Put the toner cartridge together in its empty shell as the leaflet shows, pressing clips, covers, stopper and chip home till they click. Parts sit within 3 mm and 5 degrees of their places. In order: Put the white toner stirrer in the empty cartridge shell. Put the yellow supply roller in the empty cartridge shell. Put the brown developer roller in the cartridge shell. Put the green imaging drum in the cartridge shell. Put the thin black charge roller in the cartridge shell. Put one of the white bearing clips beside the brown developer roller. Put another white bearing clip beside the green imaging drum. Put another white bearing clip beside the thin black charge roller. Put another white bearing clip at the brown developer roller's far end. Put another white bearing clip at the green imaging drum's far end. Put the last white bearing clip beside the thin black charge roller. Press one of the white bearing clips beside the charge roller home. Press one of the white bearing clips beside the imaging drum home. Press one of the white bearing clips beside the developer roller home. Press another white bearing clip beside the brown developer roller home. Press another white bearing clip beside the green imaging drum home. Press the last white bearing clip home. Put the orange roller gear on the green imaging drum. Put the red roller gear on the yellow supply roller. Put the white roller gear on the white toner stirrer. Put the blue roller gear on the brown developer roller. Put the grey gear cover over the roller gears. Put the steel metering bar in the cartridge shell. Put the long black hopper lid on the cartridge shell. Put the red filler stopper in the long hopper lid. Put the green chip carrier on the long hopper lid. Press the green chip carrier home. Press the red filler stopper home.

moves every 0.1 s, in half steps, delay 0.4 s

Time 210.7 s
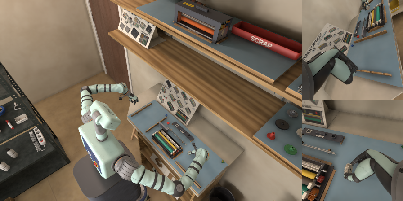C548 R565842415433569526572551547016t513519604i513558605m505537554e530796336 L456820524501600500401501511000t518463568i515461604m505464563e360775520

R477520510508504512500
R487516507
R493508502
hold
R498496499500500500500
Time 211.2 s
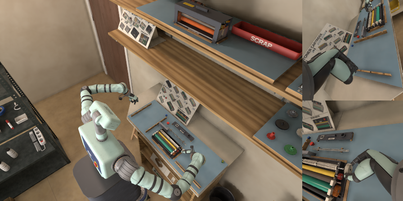C548 R554845420423548542563560549016t513519604i513558605m505537554e526803333 L456820524501600500401501511000t518463568i515461604m505464563e360775520

R498496499
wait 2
R497498503
R494500508
R492500509
R492498507
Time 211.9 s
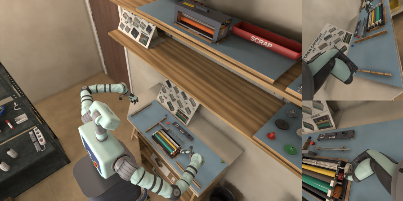C548 R553846421422546542562560550016t513519604i513558605m505537554e525806334 L456820524501600500401501511000t518463568i515461604m505464563e360775520

R493498505
R495498503
hold
hold
hold
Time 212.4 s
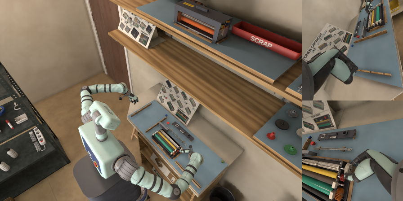C548 R552847423422546542562560550016t513519604i513558605m505537554e525806335 L456820524501600500401501511000t518463568i515461604m505464563e360775520

hold
hold
R495496503
R492496507
R492498507
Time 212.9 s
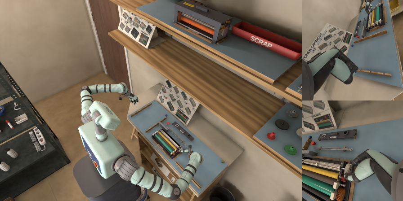C548 R551847424422546542562560550016t513519604i513558605m505537554e525806335 L456820524501600500401501511000t518463568i515461604m505464563e360775520

R493498505
R495498503
hold
hold
hold
hold
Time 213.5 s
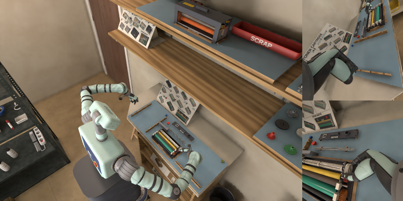C548 R550847425422546542562560550016t513519604i513558605m505537554e525806335 L456820524501600500401501511000t518463568i515461604m505464563e360775520

Rt500504499i500496499
Rt501500500i500499500
R498496499t500499500i500501500
Rt500499500i500502500
Rt500498500i500502500
Ri500502500
hold
Ri500502500m500499504
Rm500500505
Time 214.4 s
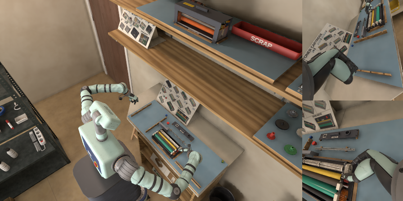C548 R550847425422546542562560550019t513517604i513560605m505537554e525806335 L456820524501600500401501511000t518463568i515461604m505464563e360775520

Rm500500505
R500496497i500501500m500500505
R505492494
R510492490m500500503
R514492486
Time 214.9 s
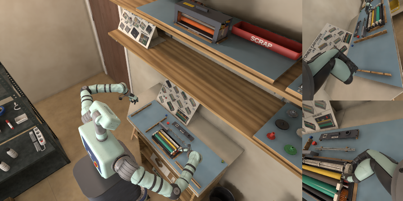C548 R550847425422546542562560550021t513516604i513562605m505537557e525806335 L456820524501600500401501511000t518463568i515461604m505464563e360775520

R511492486
hold
hold
hold
R501482496
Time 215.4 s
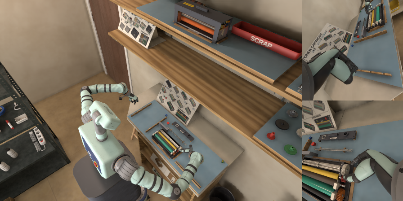C548 R552846423422546542562560550022t513516604i513563605m505536562e525806335 L456820524501600500401501511000t518463568i515461604m505464563e360775520

R502464494
R500438500500498497500
R498418509497496495500
R494416523493492487500
R493424541489488476500
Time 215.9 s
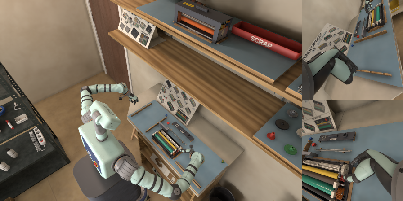C548 R553843422422546542563560550022t513516604i513563605m505537562e525805334 L456820524501600500401501511000t518463568i515461604m505464563e360775520

R491450549487486469500
R490476554487486469500
R490488554487486469500
R490492551487484469500
R490492551485484468500
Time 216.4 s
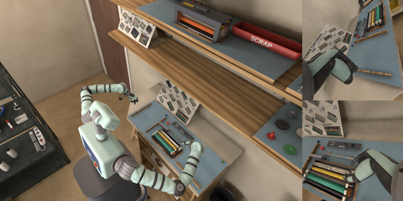C548 R553825429427560533567554551022t513516604i513563605m505537562e531794336 L456820524501600500401501511000t518463568i515461604m505464563e360775520

R489492552485486468500
R489494552487486469500
R489496552488486467500
R489496552486486466500
R490494551485486468500
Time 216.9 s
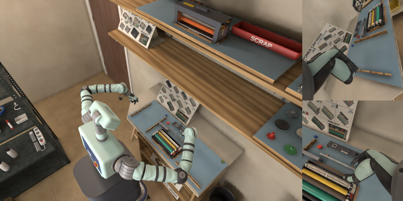C548 R551823443445582513574541554022t513516604i513563605m505537562e535789352 L456820524501600500401501511000t518463568i515461604m505464563e360775520

R488494550487484469500
R487496551487484469500
R487498551485486468500
R488498550485486468500
R488496550487484469500
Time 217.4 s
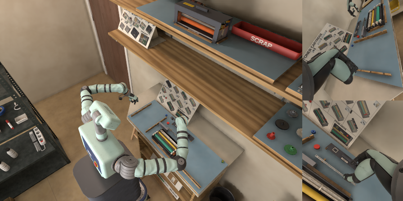C548 R549823457471596495576526560022t513516604i513563605m505537562e535785370 L456820525501600500401501511000t518463568i515461604m505464563e360775520

R488496550487484469500
R488498550485486468500
R488500550485486468500
R488500550487484469500
R488500547487484469500
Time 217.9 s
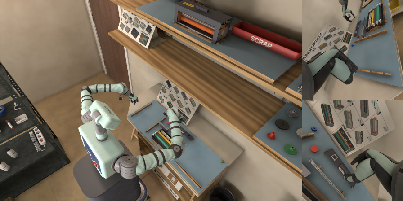C548 R547823472502598479572513569022t513516604i513563605m505537562e530782388 L456820525501600500401501511000t518463568i515461604m505464563e360775520

R489502542488486470500
R491504537490488474500
R494508526492490481500
R496508515496494489500
R497504503
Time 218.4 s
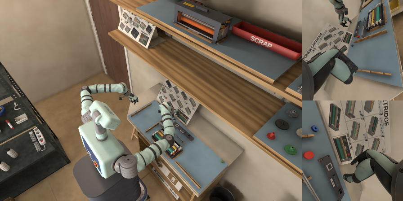C548 R546823486534589468564503577022t513516604i513563605m505537562e520780405 L456820525501600500401501511000t518463568i515461604m505464563e360775520

hold
R500498497500500500500
hold
R498498496
hold
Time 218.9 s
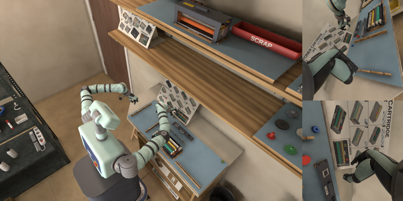C548 R545825491546582466559500580022t513516604i513563605m505537562e513780413 L456820525501600500401501511000t518463568i515461604m505464563e360775520

B500501500
B500509500
B500524500
B500538500
B500547500
B499550500
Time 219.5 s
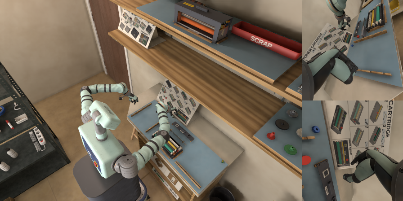C548 R545825491546582466559500580022t513516604i513563605m505537562e512780413 L456820525501600500401501511000t518463568i515461604m505464563e360775520

B499546500
B500535500
B500520500
hold
hold
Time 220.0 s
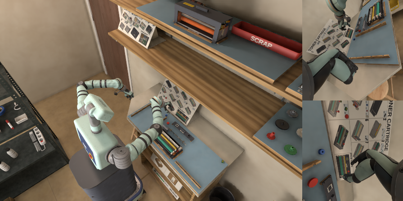C548 R531826508546582465559500580022t513516604i513563605m505537562e499780429 L443821541501600500401501511000t518463568i515461604m505464563e347775536

hold
hold
hold
hold
R501496496
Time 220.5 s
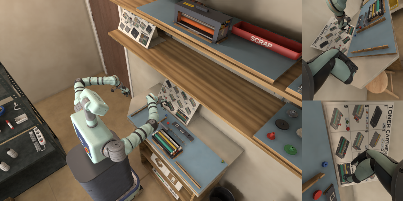C548 R526826514546582466560500580022t513516604i513563605m505537562e494781436 L437820547501600500401501511000t518463568i515461604m505464563e341775544

hold
hold
hold
R497508497t500504500i500495500
R498522496i501496500
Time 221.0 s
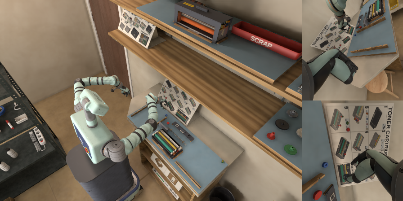C548 R525825515546582465559500580022t513516604i513563605m505537562e493780437 L436821548501600500401501511000t518463568i515461604m505464563e341775543

R501542496t500501500i500499500
R501556496t500501500i500499500
R501558496t500505499i500495499m500500499
R501554496t499500500i500499500m499500500
R499542494t500504499i500496499m500500499
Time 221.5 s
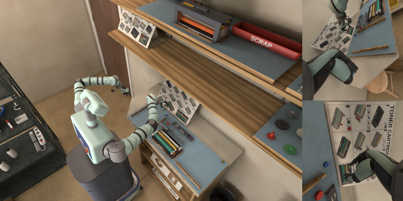C548 R526828515546582465560500580018t513518604i513560605m505537562e493782436 L437820548501600500401501511000t518463568i515461604m505464563e341775543

R499524494t499499501i499501501m500500501
R498510496t500502500i500498500m501500500
Rt500499501i500502501m500500501
Rt500499500i500501500
hold
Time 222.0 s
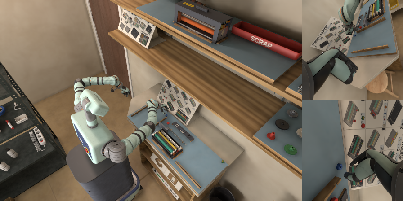C548 R526843514546582465560501580014t513521604i513558605m505537562e489789438 L437820548501600500401501511000t518463568i515461604m505464563e341775543

hold
hold
R499496494
R501496493
hold
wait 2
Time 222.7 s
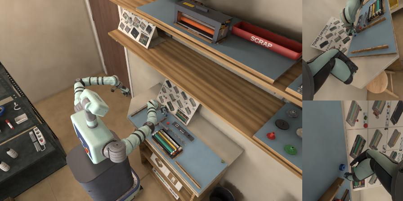C548 R526845515546582466559500580015t513520604i513559605m505536563e488790438 L437820548501600500401501511000t518463568i515461604m505464563e341775543

R497506497
R497516497503498500500
R498520499
R498518499
hold
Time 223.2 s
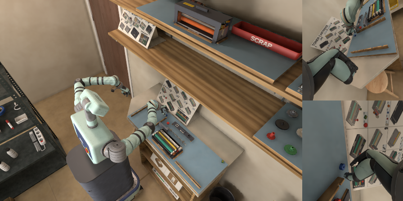C548 R526845514546582466560500580015t513520604i513559605m505537563e489790438 L437820548501600500401501511000t518463568i515461604m505464563e341775543

R498500496
hold
hold
hold
Rt500505500i500495500
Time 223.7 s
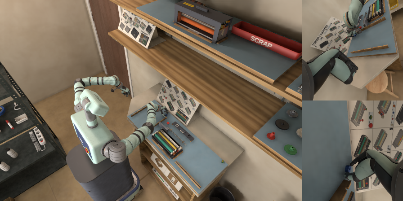C548 R526850515546582467559499581015t513520604i513559605m505537563e486792438 L437820548501600500401501511000t518463568i515461604m505464563e341775543

hold
Ri500495500
Rt500504500i500494500
Rt500504500i500495500
Rt500504500
Rt500503499i501496498m500500499
Rt500507498i501492497m500500497
Ri502491497
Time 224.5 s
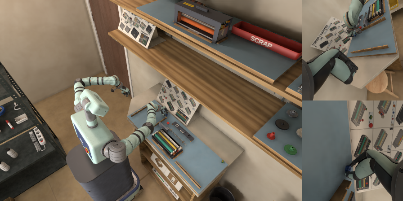C548 R526850515546582467559499581008t513525604i513553606m505536563e486793438 L437820548501600500401501511000t518463568i515461604m505464563e341775543

Rt500509498m500500497
Rt501509498i501492498m500500497
hold
Rm500500497
hold
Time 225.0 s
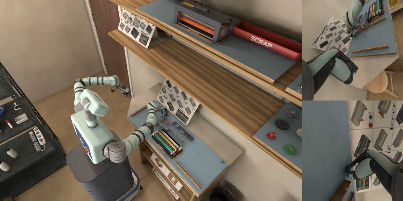C548 R526850515546582467559499581006t513526605i513551605m505537560e486793438 L437820548501600500401501511000t518463568i515461604m505464563e341775543

hold
R500482497m500500498
R500464497
R499440494e522470495
R499420489502502504500m500501498
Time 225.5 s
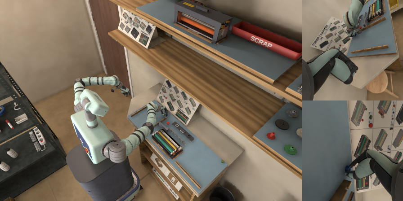C548 R526850515546582467559499581005t513526605i513551606m505537556e486793438 L437820548501600500401501511000t518463568i515461604m505464563e341775543

R500408477504506511500
R502406466507508516500
R503428454511510522500
R504454444513514528500
R505478440513516531500e543494443
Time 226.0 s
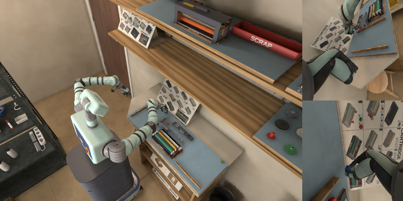C548 R526839514545583467559499581006t513526605i513551606m505537554e492787436 L437820548501600500401501511000t518463568i515461604m505464563e341775543

R505490440513514531500
R503496441515514532500
R503496441515516532500
R503498438513516531500
R503498438513514531500
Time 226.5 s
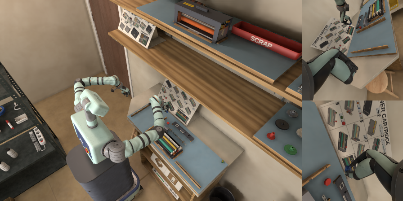C548 R526823502524593473567504574006t513526605i513551606m505538553e506782422 L437820548501600500401501511000t518463568i515461604m505464563e341775543

R503498438515514532500
R505498440515514532500
R505498440513516531500
R502500440513516531500
R502500440513514531500
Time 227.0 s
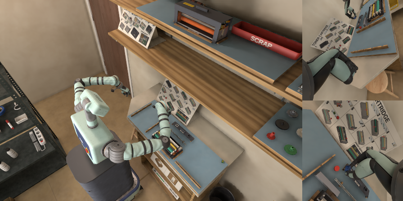C548 R526823487493599486573515567006t513526605i513551606m505538553e514784403 L437820548501600500401501511000t518463568i515461604m505464563e341775543

R505500440515514532500
R505500440515514532500
R502500440515514530500
R502500440515514530500
R502500440513514531500
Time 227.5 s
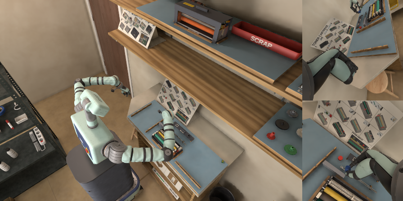C548 R526823472465594502576527559006t513526605i513551606m505538553e517787383 L437820548501600500401501511000t518463568i515461604m505464563e341775543

R502500440515512532500
R501500442515512532500
R501502442513514531500
R502502443513514528500
R501504447513512526500
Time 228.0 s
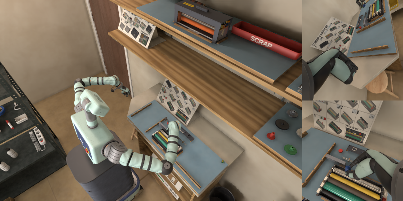C548 R526823457441578521574541554006t513526605i513551606m505538553e514789363 L437820548501600500401501511000t518463568i515461604m505464563e341775543

R499506456511510524500
R499508469508506519500
R498510480504504511500
R498504490
hold
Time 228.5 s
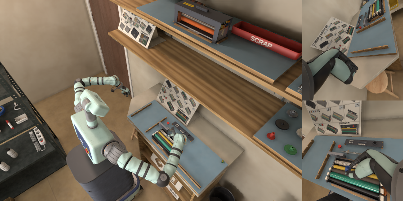C548 R526824442426556538567553551006t513526605i513551606m505538553e508790347 L437820548501600500401501511000t518463568i515461604m505464563e341775543

R498498499
R498498499
hold
hold
hold
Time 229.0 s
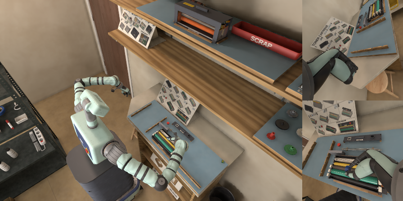C548 R526826438423547543564557551006t513526605i513551606m505538553e505791343 L437820548501600500401501511000t518463568i515461604m505464563e341775544

hold
R497498500
hold
R497498500
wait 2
R498496499 B500499500
B500491500
B499477500
B498462500
B498453500
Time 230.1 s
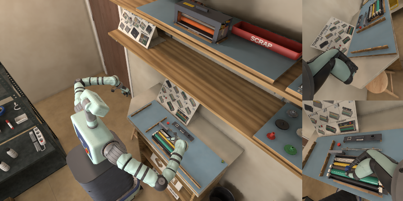C548 R526826438423547543564557551006t513526605i513551606m505538553e505791343 L437820548501600500401501511000t518463568i515461604m505464563e341775544

B498450500
B497453500
B498463500
B499478500
hold
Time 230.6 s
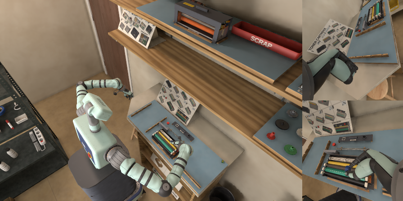C548 R535826426423547543564557551006t513526605i513551606m505538553e514791331 L445820536501600500401501511000t518463568i515461604m505464563e350775532

hold
hold
hold
hold
hold
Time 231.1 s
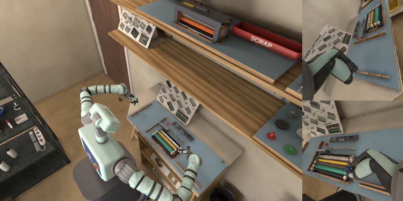C548 R545826412423547543564557551006t513526605i513551606m505538553e524791318 L456820522501600500401500511000t518463568i515461604m505464563e359775518

hold
hold
hold
hold
R501510498
